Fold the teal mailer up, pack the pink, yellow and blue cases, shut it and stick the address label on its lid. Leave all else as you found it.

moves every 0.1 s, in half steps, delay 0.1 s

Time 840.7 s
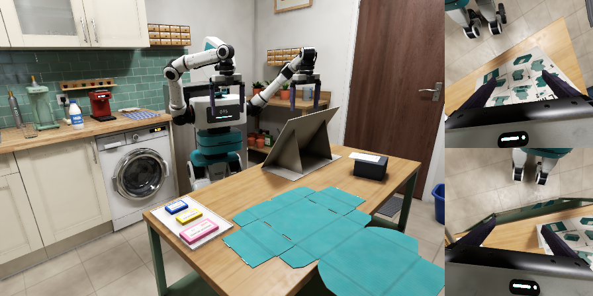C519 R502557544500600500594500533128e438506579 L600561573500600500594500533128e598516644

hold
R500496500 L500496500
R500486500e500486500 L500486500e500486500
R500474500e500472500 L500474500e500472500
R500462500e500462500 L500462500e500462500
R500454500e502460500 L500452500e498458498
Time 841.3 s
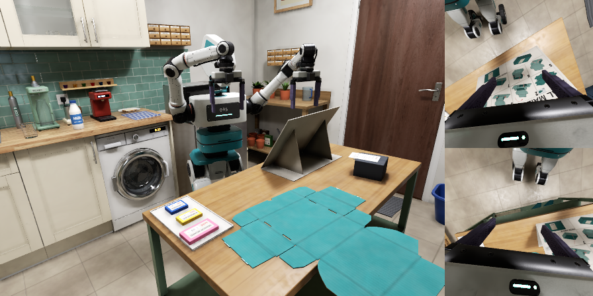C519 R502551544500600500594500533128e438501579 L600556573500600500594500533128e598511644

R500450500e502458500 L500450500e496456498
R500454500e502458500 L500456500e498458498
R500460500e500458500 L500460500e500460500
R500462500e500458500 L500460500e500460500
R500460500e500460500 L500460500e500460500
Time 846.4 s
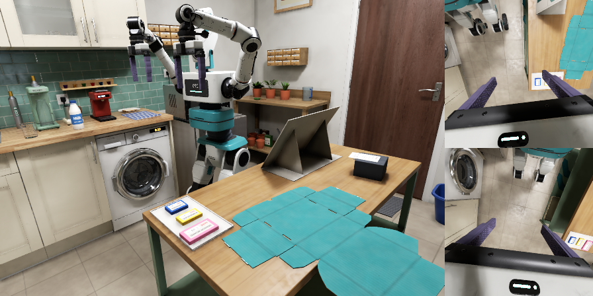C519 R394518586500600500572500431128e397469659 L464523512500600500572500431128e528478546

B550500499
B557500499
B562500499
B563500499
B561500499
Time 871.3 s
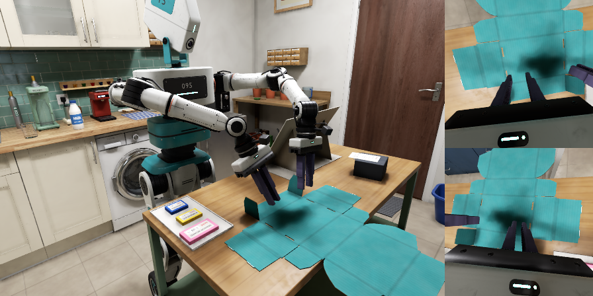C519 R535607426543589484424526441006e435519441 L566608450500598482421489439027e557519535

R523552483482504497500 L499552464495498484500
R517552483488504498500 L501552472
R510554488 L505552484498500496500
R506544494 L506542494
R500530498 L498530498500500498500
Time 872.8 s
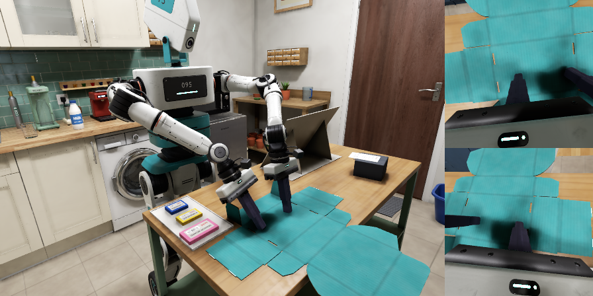C519 R523622417548585476428522434000e427526437 L548623439513597479426496433000e545526520

hold
hold
R495484484498502504540 L504486498498500502540
R499458466494502502540 L524460495496500500540
R506454442490502498540 L566454495492500494540
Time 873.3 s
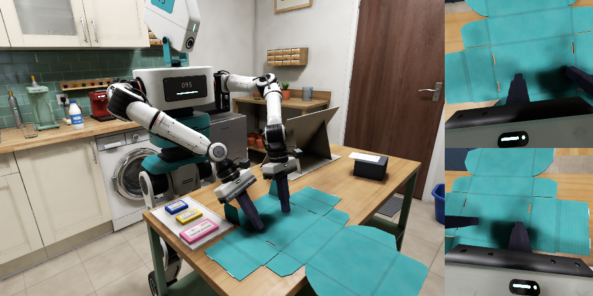C519 R522620414546585475427520434000e426525436 L548621438513597479426495433000e545525520

R505472430486502499540 L590472501488500492540
R507486420482504499540 L602486500486500491529
R507490418480504499540 L604488500486500489500
R507488418480504497540 L602488502486500489500
R507492420482502497540e520516507 L600492500486500489500
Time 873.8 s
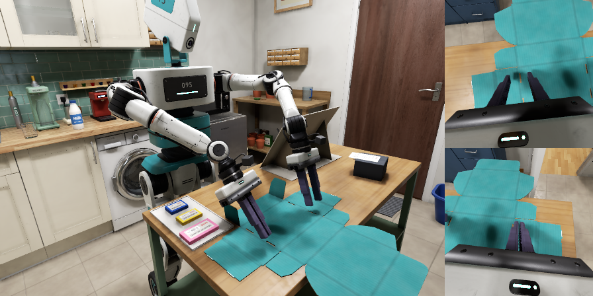C519 R524613392547579460426510434025e428525437 L576614438521592466425493434048e554523530

R509520430486502501523e531536517 L584518495492500490500e504528502
R512544442490502502500e537554525 L562546490498500494500
R509548470 L530546489498500496500
R504538492 L506538494
R508516506 L494516492
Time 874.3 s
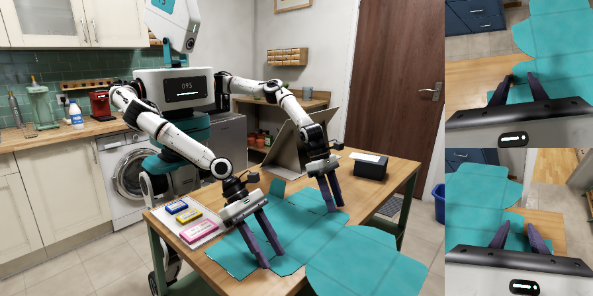C519 R526621380546576454425505434048e434535441 L590621437526589462425494434048e553531528

R510506510 L490506492
R512502512 L488504488
R510500510 L488500488
R510488510502500496500 L488490490498500504500
R510476510506498492500 L488478492496500506500
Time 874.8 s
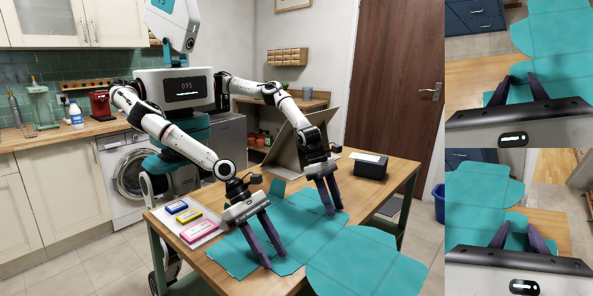C519 R527622381545576453424504435049e437537442 L588622435527589463425495434049e550533526

R513470514 L488468490494502504500
R515468515 L484466489496502504500
R517470517 L483470487
R515476515 L483474487
R500492504 L496490498
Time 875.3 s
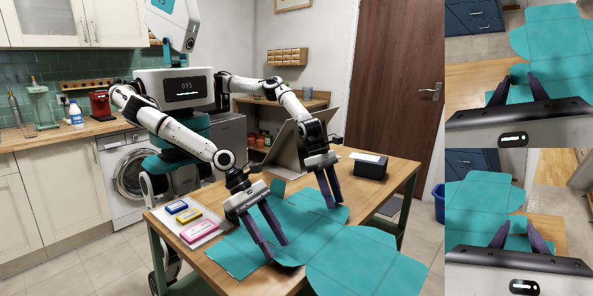C519 R529614382547575454425507435049e435531440 L587615434525589461425492434049e552529528

R488510490 L512510512
R481526483 L519526517500500500500
R483532485 L517532515502500498500
R492532494 L506534508
R500526500 L498528498
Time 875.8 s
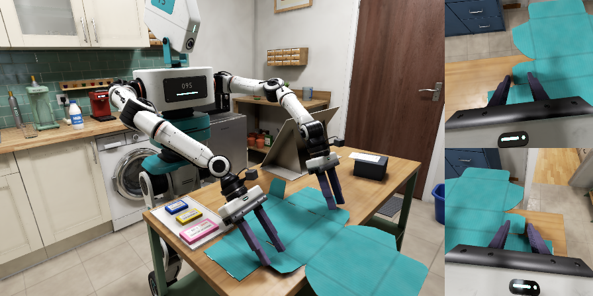C519 R526618380548575455425509434048e433534440 L590619437525589462425493434048e553530529

R512516512502500498500 L490516488498500500500
R519502515 L481500483496500502500
R517480515504500496500 L483478487494500506500
R517460515508500492500 L483458487490500512500
R523452521512498488500 L477452481488502512500
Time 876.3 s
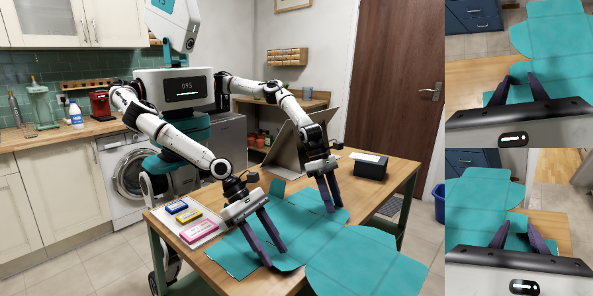C519 R528618381549575456425511435049e434536441 L588619435523589459425489434049e552532529

R529458527511498486500 L469458475490502512500
R533466533513498485500 L463466469492502510500
R535470533515500483500 L461472467492500510500
R535476531519500479500 L461478467490500510500
R537484533519498477500 L461484465488500512500
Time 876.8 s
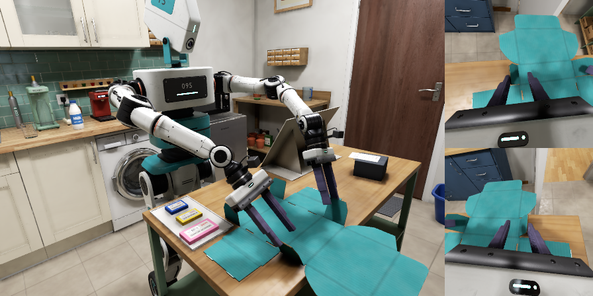C519 R536608389559572465428529437048e431531438 L580609428514587452427477436048e554528530

R537494533521500475500 L461496465488500512500
R537502535523500475500 L461504465488500512500
R533512531523500475500 L463516467488500512500
R531522527519500475500 L467524471490500512500
R525534521511500484500 L473534477494500508500
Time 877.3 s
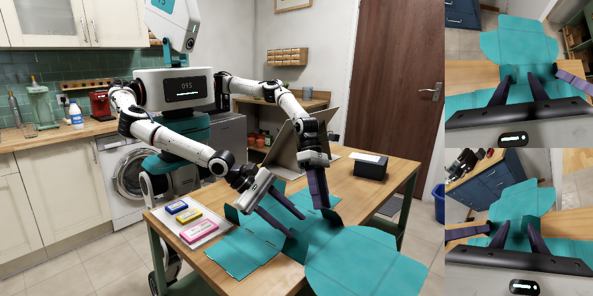C519 R546609398576561480439559447048e429543440 L569610418504582443431461439048e551533527

R519538517 L479536483
L490522490
R500498500 L502498500
R481464483494498508500 L523464517504502496500
R463440469489498518500 L539440535510502494500
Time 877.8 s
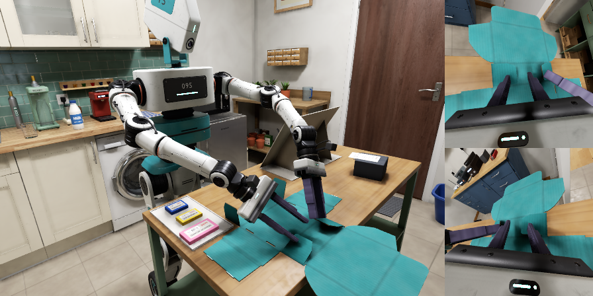C519 R548612399578560481440561448048e431548442 L566614417503582443431460440048e548537525

R453430466489496524500 L544432542514502493500
R451440474491494526500 L536438543518504493500
R455466488493494528500e498442490 L520462541520504495500
R460490504495494532500 L504486540518502499500e502472504
R464500511497494532500 L498500540516502499500
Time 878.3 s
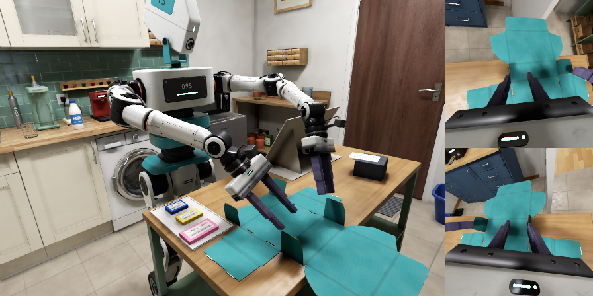C519 R535599394560577478430538439048e427527437 L575600428506590456427474436048e554523529

R464502511497494532500 L498500540516502499500
R464504511497494532500 L494500540516504499500
R466500511497494530500 L495498536516504499500
R478500507499496518500 L497498522
L498500508504500502500
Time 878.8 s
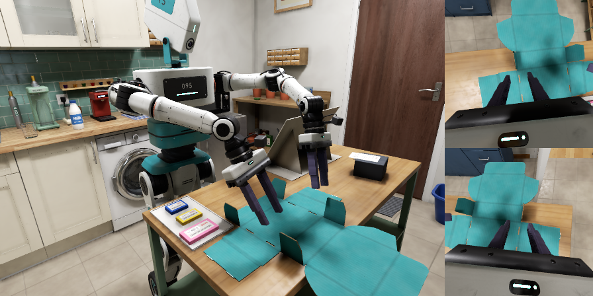C519 R527599396541589478426518435048e431522438 L574599438506594467426482436048e555520531

hold
hold
R462512493504500508536 L509512534508502504536
R423522485509498516500 L521522569516502505500
R407526480509496520500 L525528585520502507500
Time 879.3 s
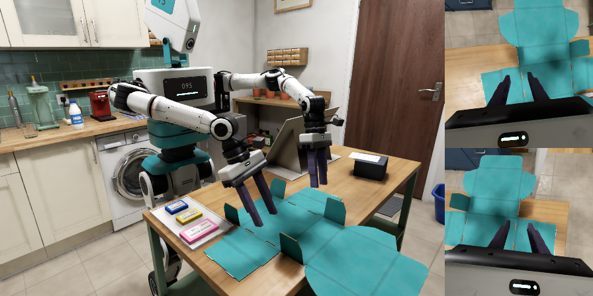C519 R518601394535592481425515435048e428522437 L576602445503597474426485435048e557520534

R411530481509496518500 L523528581520502507500
R421540479507498516500 L527540571518502505500
R435554476503500514500 L528554557514502501500
R451568472498500510500 L532570545510502498500
R463574471496500508500 L531574533508500496500
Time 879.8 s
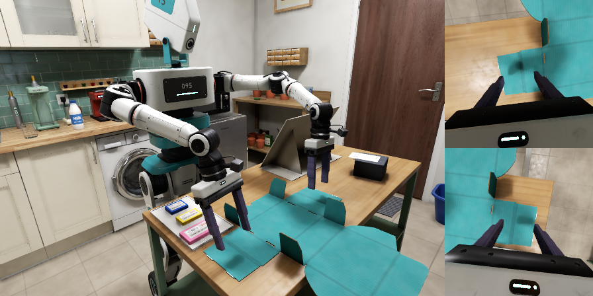C519 R500612389523596486425508434084e421525434 L583612462499599487425491435084e560523539

R481560483496500504500 L519560515504500496500
R498538498 L502538500
R508516508 L492516492
R512504512 L488504488
R519502513 L483502485
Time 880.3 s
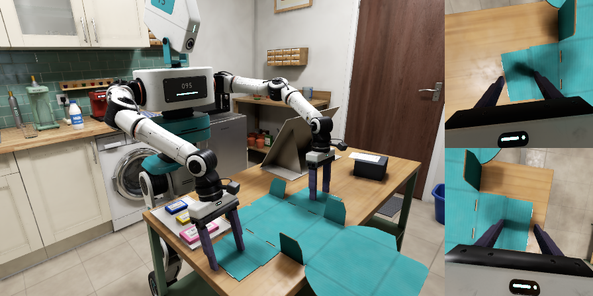C519 R497623388521596484425505434084e423532435 L585623464502600490425495434084e559530537

R517500513 L481502483
R512494510 L488494488
R512484510 L488486490
R515474513 L486476489
R517470515 L483468487
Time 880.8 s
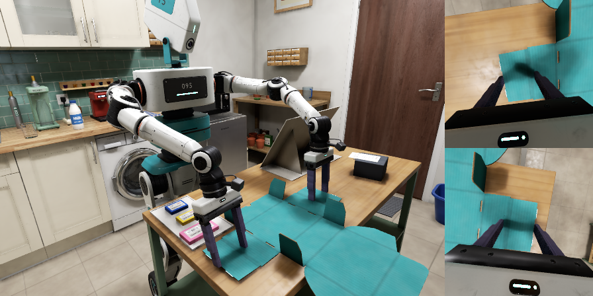C519 R499621388519597483425503434086e424531436 L583622463503600491425496434085e558530536

R521466517 L479464483
R523466519 L477466481
R519480517 L481480483
R515494513 L485494487
hold
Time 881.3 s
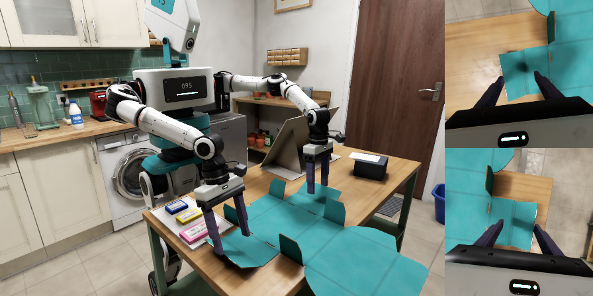C519 R500614390519596482425503434085e424526435 L582615461503600491425497434085e558525536

hold
R515496515513500485500 L483492487487500517500
R519488517525500473500 L479484483477500527500
R521486521529498467500 L477484481471500531500
R523488523529498467500 L473486479471500533500
R529490529531498467500 L469488473469502535500
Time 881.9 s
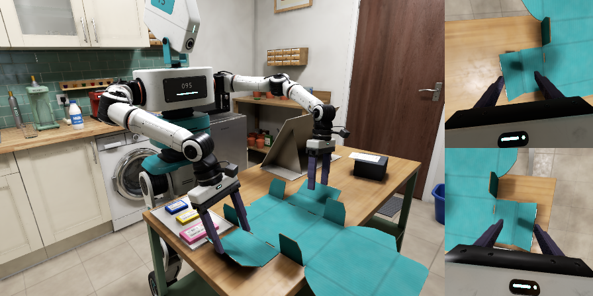C519 R501611390532595493426520436086e418528433 L581611461491598480426480435086e562526542

R537492535531498469500 L461490467471502535500
R550496546527498473500 L446492454475502529500
R564500558521496481500 L432496443481502523500
R560490546 L438492446
R556474552 L438476448494500506500e487486472
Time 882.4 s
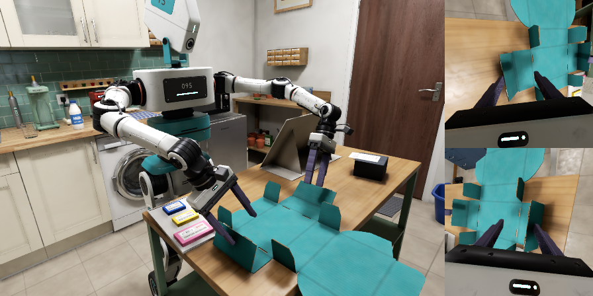C519 R509607397550586511433547442085e415534433 L574607454471588463433454442084e564531546

R554478552498500500500 L438478448500500500500
R552488544492502506500 L444488450506500494500
R552496544488500512500 L448496454510500488500
R544500538488500512500 L456498462510500488500
R500500500498500502500 L500498500502498498500
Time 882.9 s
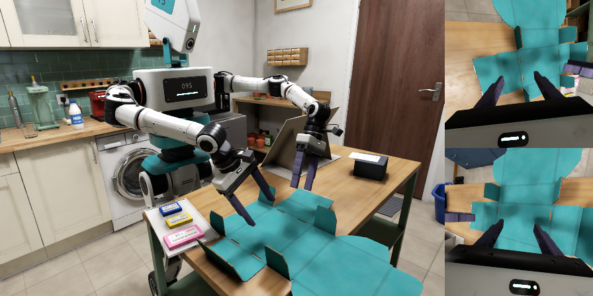C519 R524602410547588508432542440084e424529435 L558603441474590466432458441084e558526535

R452496456510500490500e453510482 L548496540492498508500
R428488437511500486500e431514475 L572490561488500512500
R428480437510500490500e437504484 L572480563490502510500
R432466441504500496500e453492488 L568464559
R440450448498500502500 L560450554502500500500
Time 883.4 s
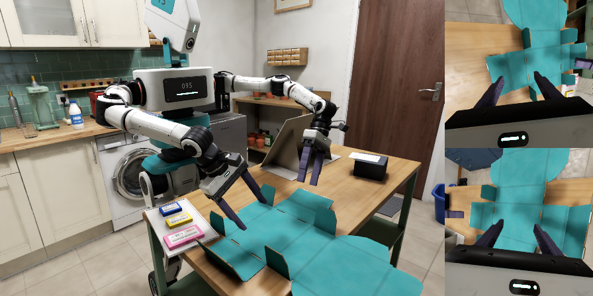C519 R511599400552585511434548442084e413529432 L570600451470587462434452443084e565526547

R461432465492500508500 L537430535508500494500
R483422485490500512500 L517424515512500488500
R496448496492500510500 L506450506
L502484502504500496500
R500502500
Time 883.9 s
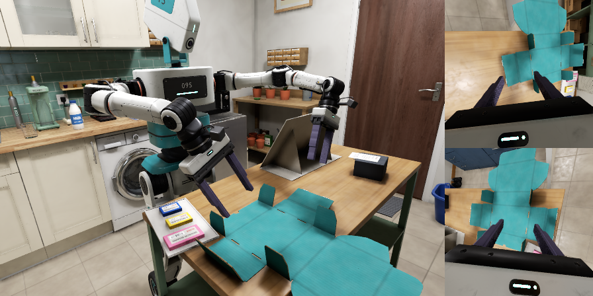C519 R504584394547588506431541440084e411520432 L577585458475591466431459440084e565518549

hold
hold
L498500500
R492506494500500498460 L481504485498498498500
R475518481498502496460 L454508460494496496500
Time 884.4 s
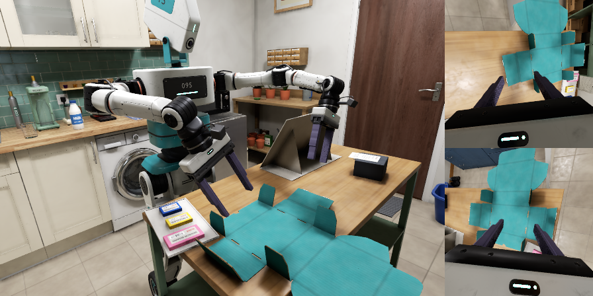C519 R504584394546588506431540440084e411520432 L578585458475591467431459440084e565517549

R461526473498502494460 L432510441492496492500
R455528470498502494500 L425512435492494492500
R457528472498502494460 L425512435490494492500
R459528472498502494480 L428512437490494492500
R457528472498502496500 L428512437490494492500
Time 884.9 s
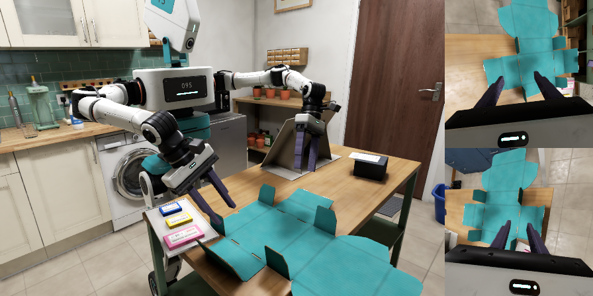C519 R495590387550586504432542440044e402524430 L561588443482590460431459440084e563517544

R457528470498502496500 L425512435490494492500
R457528472496502494500 L425512435490494490500e464488447
R457528472496504494500 L428510437490494490500e458484444
R469526477498502496500 L434524442492496494500e456498444
R489526486 L444548450496496498500e458524450
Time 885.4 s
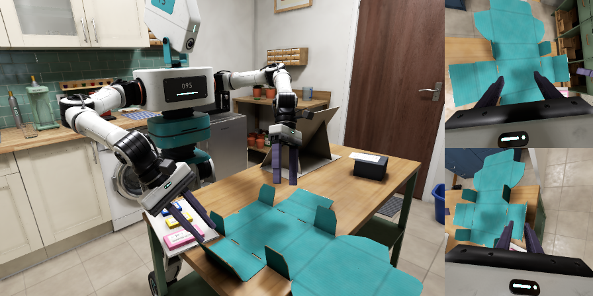C519 R482599379555584500433544440030e392530431 L539591424493586450431459440084e552514528

R510528496500500498500 L454570458498498498500e458540452
R518530497 L456578462
R520532499 L465572469
R526538501 L481560483
R526538499 L496548492
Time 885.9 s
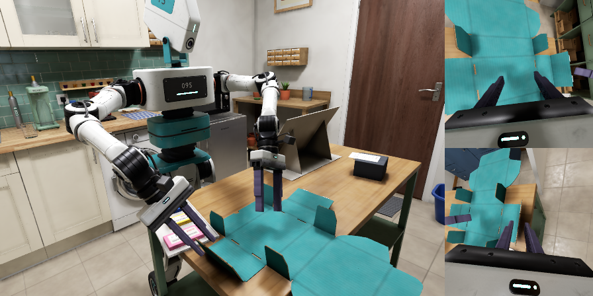C519 R484606378556583500434545440030e396534431 L527608414494586449432459439084e542524518

R524536501 L498540498
R520528499 L498534498
R514522499 L498528500
R510514500 L502520500
hold
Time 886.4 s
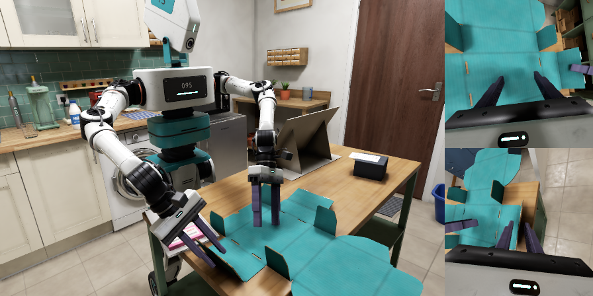C519 R490614378556583500434545440030e405539432 L527618413494586449432459439084e539531516

hold
L500514502
hold
hold
hold
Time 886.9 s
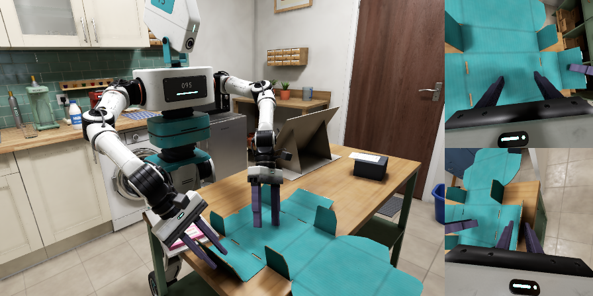C519 R491615378556583500433545440030e406540432 L527618413495586449432460439083e539531516

hold
R502502498
R502502496
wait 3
R500502500500500500492
hold
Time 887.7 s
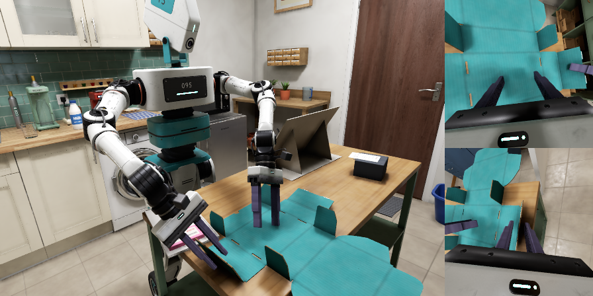C519 R491615377556583500434545440030e406540432 L527618413495586449432460439083e539531516

R500502498
R500502498500500500492
R502502498502500500500
R500502498502500500493
hold
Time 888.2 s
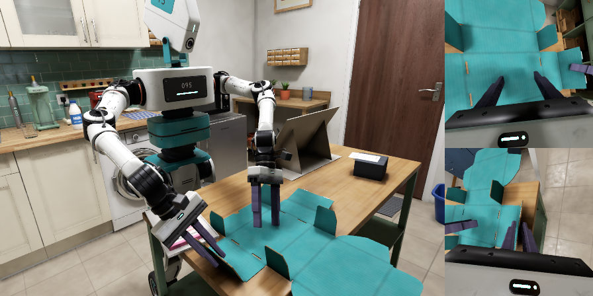C519 R491615377556583500434545441008e406540432 L527618413495586449432460439083e539531516

R500498500500500502497
R506484502494500508500
R510468506487500515497
R514460509485500517500
R519460513485500515500
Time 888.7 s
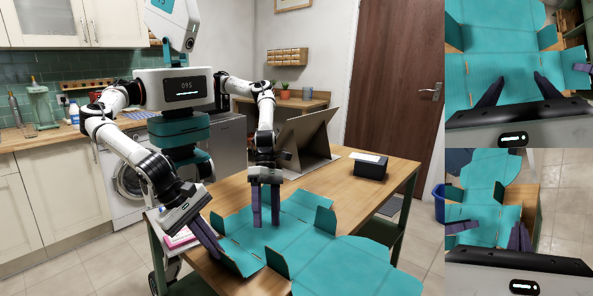C519 R492610378549587494430536438002e405535432 L527618413495586449432460439083e539531516

R521464515487500515500
R523464517488500512500e518454499
R525468519488500512500
R527470521488500512500
R529476523488500512500
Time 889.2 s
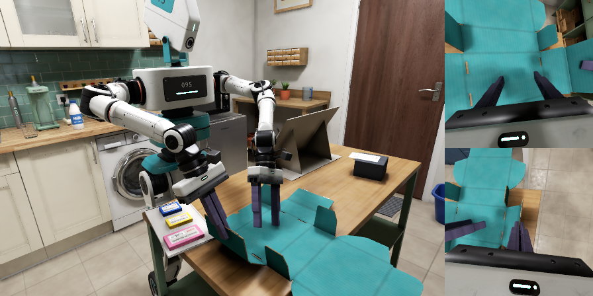C519 R497600383534592481426514434002e411520432 L527618413495586449432460439083e539531516

R531480525488500512500
R535484527488500512500
R535488529488500512500
R537492529488500512500
R537496529488498512500
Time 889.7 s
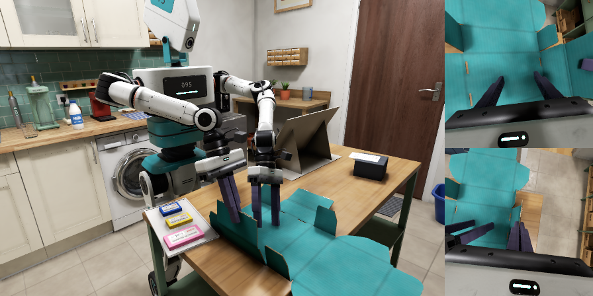C519 R504595390522593470425497434002e420515434 L527618413495586449431460439083e539531516

R537502531488498510500
R533504527490500510500
R523506517
hold
hold
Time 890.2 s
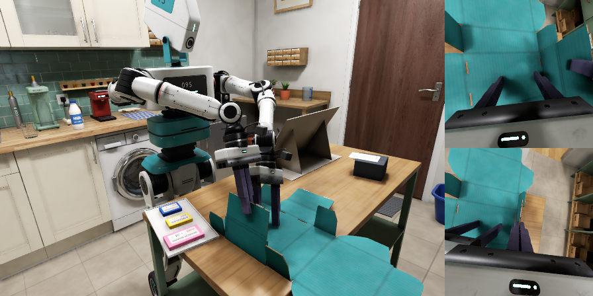C519 R511594396514591462426484435002e432512440 L527618413495586449431460439083e539531516

R500506498
hold
hold
R502506500
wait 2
R502502498500500500500
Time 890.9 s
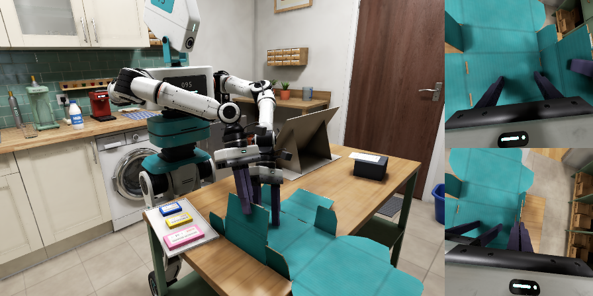C519 R511594396514591462426484434002e432512440 L527618413495586449431460439083e539531516

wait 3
R502502498502500500522
R502504500
R502506500
R502506500504500500500
hold
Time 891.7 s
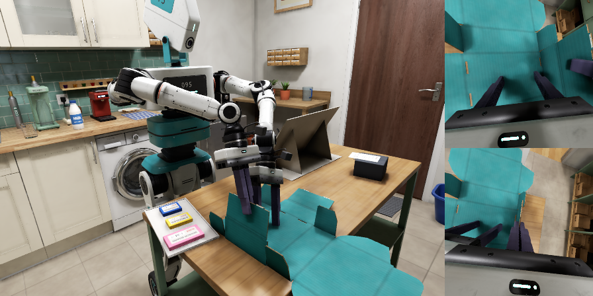C519 R511595396514591462426484434012e432512440 L527618413495586449431460439083e539531516

hold
R500502500
hold
R498490502502500498500
R488458508508500494500
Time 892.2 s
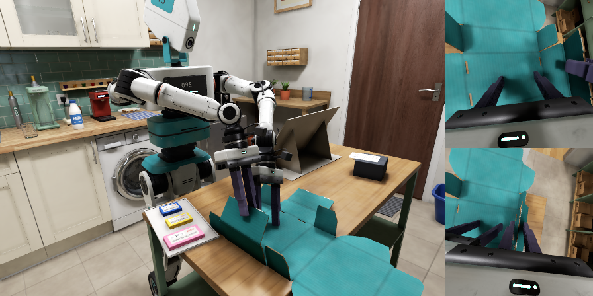C519 R511595396514592463426485434024e431512439 L527618413495586449431460439083e539531516

R484438513514500489500 L502510506
R497454516519500483500 L513494514504502504500
R513480518523500479500 L523476523506502504500
R523494517525500477500 L531456525506502504500
R525500517525500475500 L533448529508504504500
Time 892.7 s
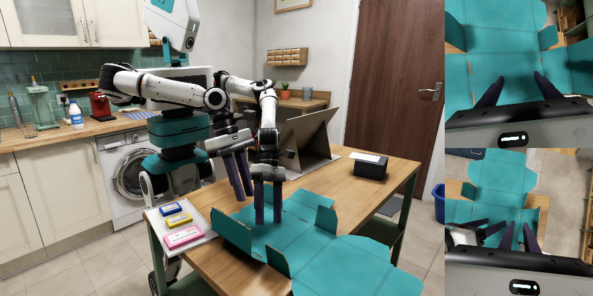C519 R511584400528593478426506433024e420510435 L530615416493587451431461439084e543528519

R525510515523500477500 L539454535508504504500
R525520517517500483500 L552464542510504504500
R525534519508500492500 L568478557512504504500
R523546519 L581484567512506506500
R521552519 L583490571512506508500
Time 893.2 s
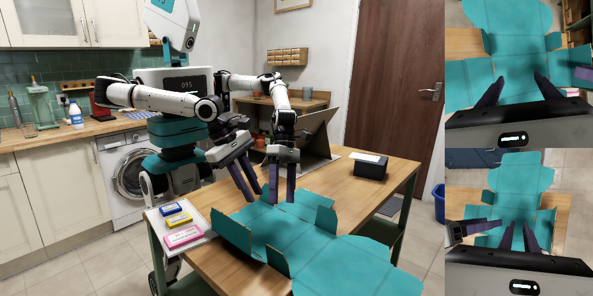C519 R517588404542591492428527436024e419516434 L542605426490591459430464438084e551523526

R519556517 L583494569510504508500
R515564515 L583500569508502504500
R512572512 L583508571506502502500
R510580508 L581516573
R506578506 L572522563
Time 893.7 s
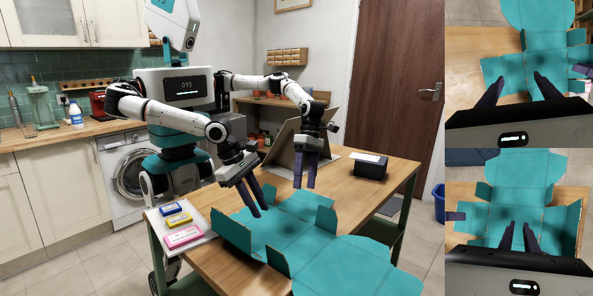C519 R522605408541591492428527436024e424525435 L565604445484593467430465438084e561524540

R502560502 L546534540
R500542500 L521540517
R500532500 L508538508
R500526500 L504530504
R500522500 L502526502
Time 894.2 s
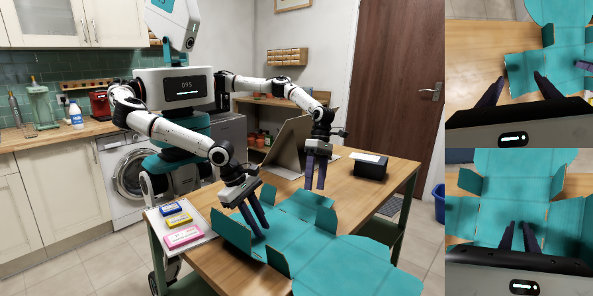C519 R523621409542591492428527436024e428534438 L576613455483593467430466438084e564530546

R500518500 L502520500
R500518500
R500518500502500500500 L500506498
hold
hold
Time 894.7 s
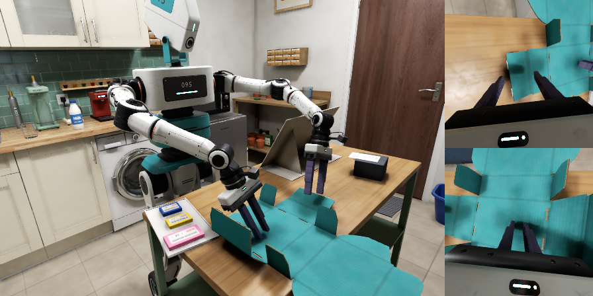C519 R523622409542590491428527436023e428535438 L576616456484593467430466438084e564532545

hold
hold
L502504496
L504504496
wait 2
L500510496
